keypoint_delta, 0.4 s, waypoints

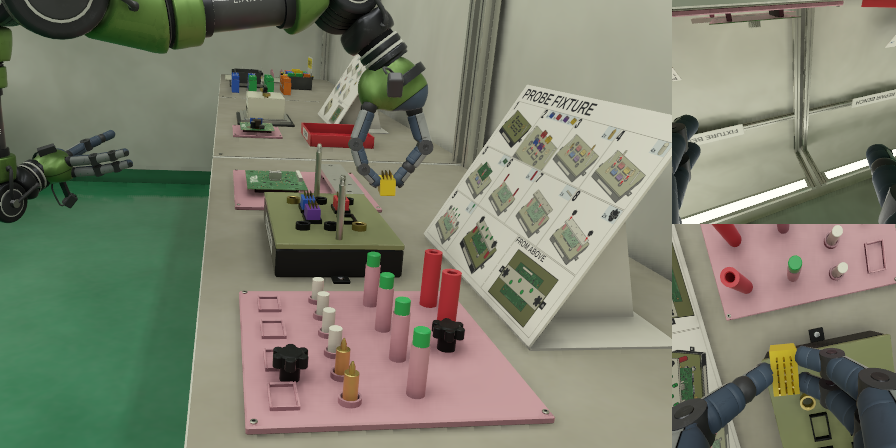R 80 182 864, 1 99 -15, -100 0 -4, 14, tips 0 -15 144, 12 16 146, -12 16 146. L -413 246 1277, 86 -31 41, -47 -13 87, 126, tips 0 75 145, 12 -74 147, -12 -74 147. Base. Camera 325, 2 28 96, 100 -6 0

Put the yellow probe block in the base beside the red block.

R467525591488501504517500501t500516493i500486495m500485495 L500500500t500500500i500500500m500500500 B500500500
